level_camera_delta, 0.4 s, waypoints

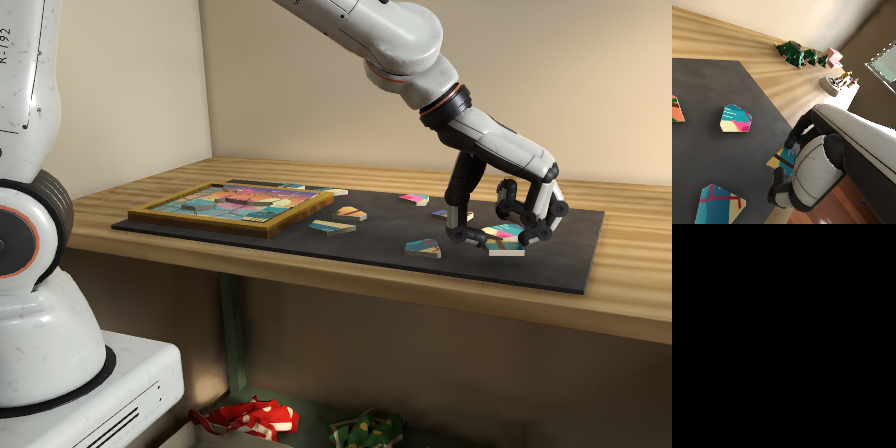R 210 278 778, 0 100 0, 100 0 -4, 23, tips 24 35 155, 24 96 157, 9 64 89, -15 61 80, -32 59 73. Camera 309, -1 29 96, 100 3 0

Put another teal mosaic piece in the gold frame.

R370491584500514501484t501510497i501491497m500500500r500500500l501500500
